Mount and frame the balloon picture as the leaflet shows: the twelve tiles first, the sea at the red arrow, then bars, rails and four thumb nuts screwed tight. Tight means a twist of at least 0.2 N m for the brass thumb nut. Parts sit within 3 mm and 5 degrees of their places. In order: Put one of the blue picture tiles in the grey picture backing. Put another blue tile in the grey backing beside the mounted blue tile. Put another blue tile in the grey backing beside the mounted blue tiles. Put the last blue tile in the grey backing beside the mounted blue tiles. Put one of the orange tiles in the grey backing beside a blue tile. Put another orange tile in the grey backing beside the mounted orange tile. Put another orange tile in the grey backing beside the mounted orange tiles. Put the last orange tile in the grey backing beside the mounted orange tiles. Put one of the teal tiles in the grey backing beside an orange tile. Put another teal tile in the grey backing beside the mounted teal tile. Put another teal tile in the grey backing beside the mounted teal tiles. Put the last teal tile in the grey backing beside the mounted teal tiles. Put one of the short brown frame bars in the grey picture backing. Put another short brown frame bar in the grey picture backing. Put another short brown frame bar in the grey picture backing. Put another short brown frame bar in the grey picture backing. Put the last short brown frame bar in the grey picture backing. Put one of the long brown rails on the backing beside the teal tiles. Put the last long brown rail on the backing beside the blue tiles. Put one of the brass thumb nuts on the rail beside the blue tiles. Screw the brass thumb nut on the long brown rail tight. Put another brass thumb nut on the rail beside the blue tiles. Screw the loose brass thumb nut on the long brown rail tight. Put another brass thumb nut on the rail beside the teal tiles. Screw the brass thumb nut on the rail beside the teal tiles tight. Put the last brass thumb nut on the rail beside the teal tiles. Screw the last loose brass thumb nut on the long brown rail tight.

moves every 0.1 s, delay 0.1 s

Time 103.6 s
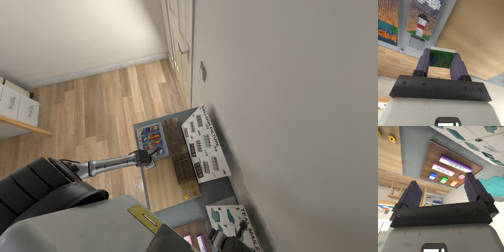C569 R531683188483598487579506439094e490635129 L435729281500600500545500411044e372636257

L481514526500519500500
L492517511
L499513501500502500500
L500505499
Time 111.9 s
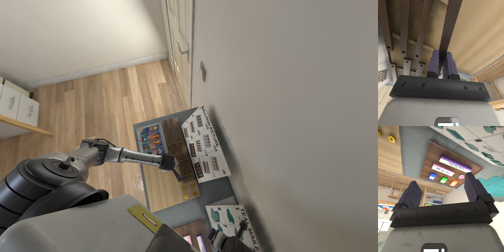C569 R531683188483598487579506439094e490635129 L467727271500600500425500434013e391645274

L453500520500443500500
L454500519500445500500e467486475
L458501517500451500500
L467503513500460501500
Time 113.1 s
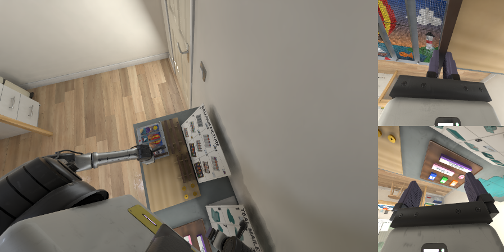C569 R531683188483598487579506439094e490635129 L439729283500600500529500404013e375638261

L500504500
L500505500
L500505499
L500505500
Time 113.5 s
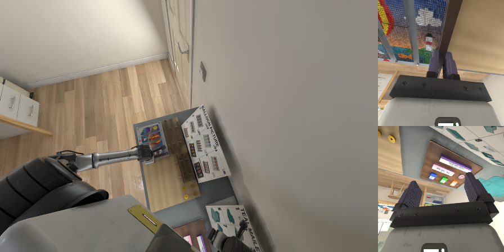C569 R531683188483598487579506439094e490635129 L439731282500600500529500404013e376638260

L500506500
L500506500
L501505500
L501503501
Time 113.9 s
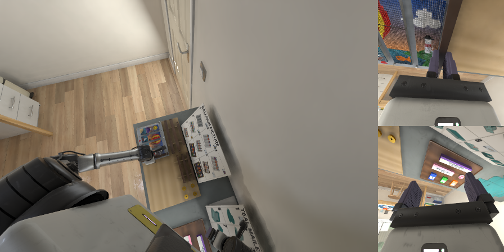C569 R531683188483598487579506439094e490635129 L439733282500600500529500404013e377639260

L501501502
L499500501
L498500500
L498500499
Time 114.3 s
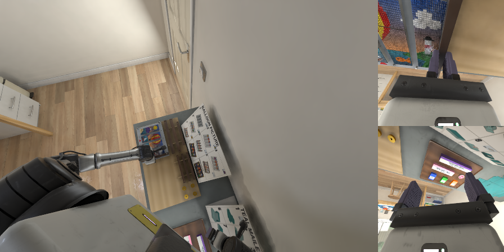C569 R531683188483598487579506439094e490635129 L439734283500600500529500404013e377639260

L500501498
L502501498
L502501499
L501500500
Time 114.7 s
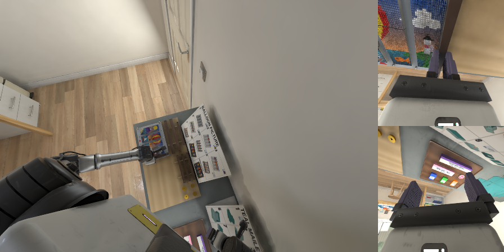C569 R531683188483598487579506439094e490635129 L439734282500600501529501404013e377640260

L500501501
L499502500
L500504500
L500505500
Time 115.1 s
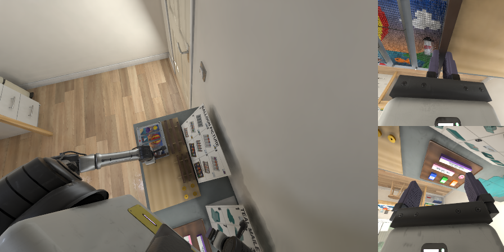C569 R531683188483598487579506439094e490635129 L439735282500600500529500404013e378640260

L500505501
L500505500
L500504500
hold
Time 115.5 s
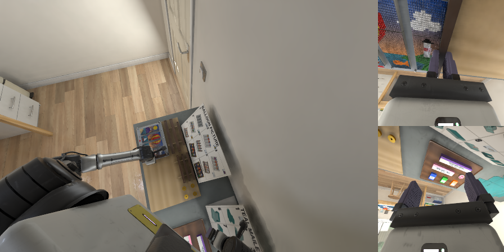C569 R531683188483598487579506439094e490635129 L439737282500600500529500404013e379641260

hold
L500500500
hold
hold
hold
L500500500500500500515
L500500500500500500511
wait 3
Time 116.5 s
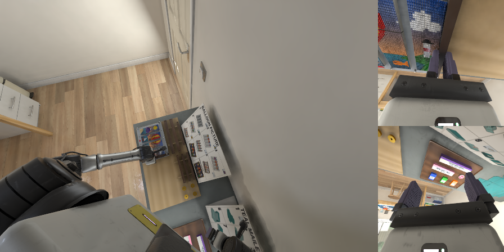C569 R531683188483598487579506439094e490635129 L439737282500600500529500404022e379641260

hold
L500497500
L501487500500501500500
L506477499500507500500
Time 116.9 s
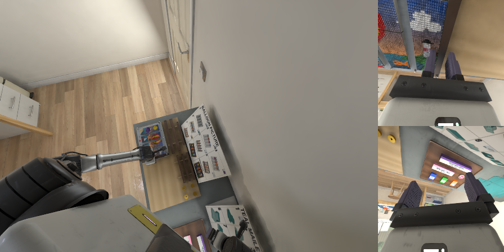C569 R531683188483598487579506439094e490635129 L440736282500600500529500404024e378640260

L523476496500524500500
L542482493500542500500
L554491491499552500500
L556497490499556500500
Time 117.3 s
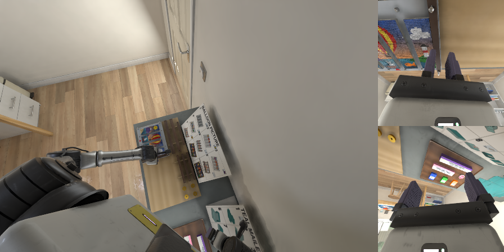C569 R531683188483598487579506439094e490635129 L451727280500600501489501401024e383641269

L555500490500557500500
L553500490500555500500
L548501491500549500500
L540502493500541500500
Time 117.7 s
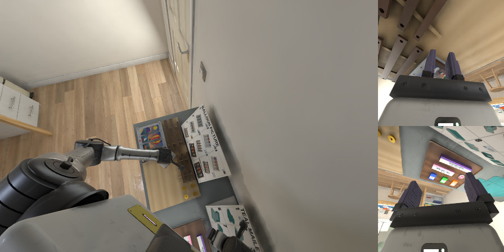C569 R531683188483598487579506439094e490635129 L473727276500600500421500438024e401647279

L527506495500529500500
L515509497500517500500
L506507498
hold
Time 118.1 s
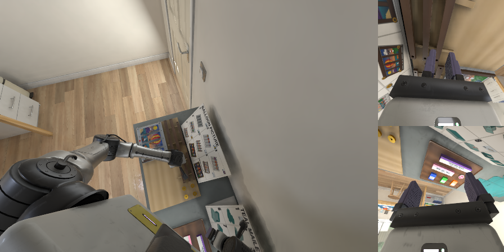C569 R531683188483598487579506439094e490635129 L483730275500600500404500471024e410649282

L500501500
hold
L500501499
L502505494
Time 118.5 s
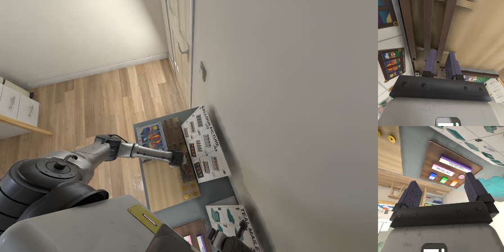C569 R531683188483598487579506439094e490635129 L484730275500600500404500471024e410649282

L503510489
L504515487
L503517490
L502515495
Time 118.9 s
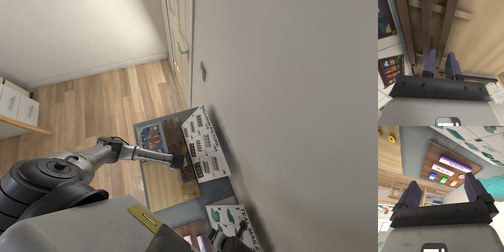C569 R531683188483598487579506439094e490635129 L485735270500600500404500470024e413651278

L501512498
hold
L500502500
hold
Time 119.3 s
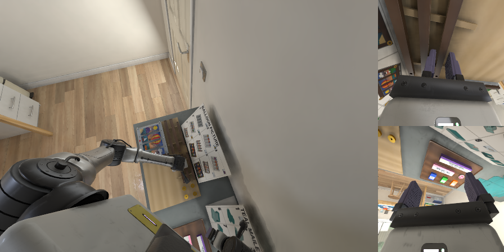C569 R531683188483598487579506439094e490635129 L485739270500600500404500470024e414652277

hold
L500500500500501500476
hold
hold
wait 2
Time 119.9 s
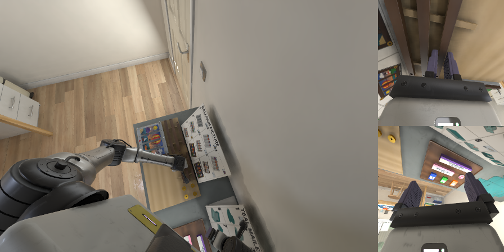C569 R531683188483598487579506439094e490635129 L485739270500600500404500471014e414652277

hold
L500497501
L500487501
L496477503500496500500
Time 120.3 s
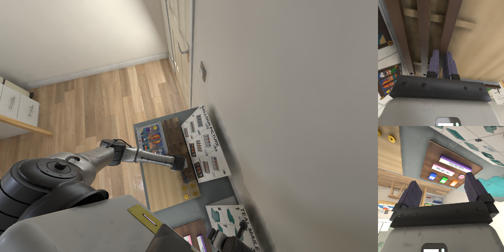C569 R531683188483598487579506439094e490635129 L485737270500600500404500471013e414652278

L482473510500483500500
L465475518499469500500
L451484525499458500500
L446494529500452500500
